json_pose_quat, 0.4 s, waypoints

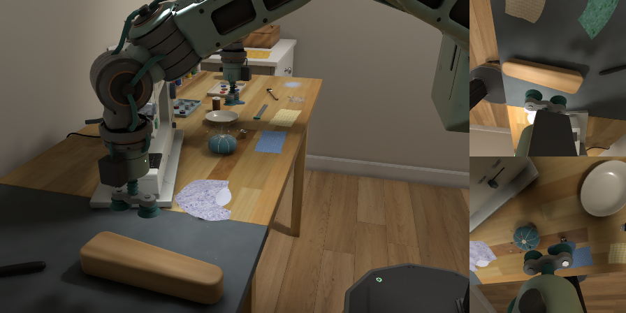R 629 -21 112, 0 11 -99, 1 -99 -11, 0. L 611 548 131, 1 1 -100, 99 -11 1, 40. Camera 324 1017 464, 25 -87 -43, -96 -27 0
{"right": {"position": [0.629, -0.021, 0.112], "rotation": [0.057, -0.998, -0.004, 0.000], "gripper": 0.000}, "left": {"position": [0.611, 0.548, 0.131], "rotation": [0.002, 0.744, 0.669, 0.006], "gripper": 0.040}}

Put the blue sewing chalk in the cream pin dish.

{"right": {"position": [0.706, -0.137, 0.094], "rotation": [0.116, -0.993, -0.002, -0.003]}}
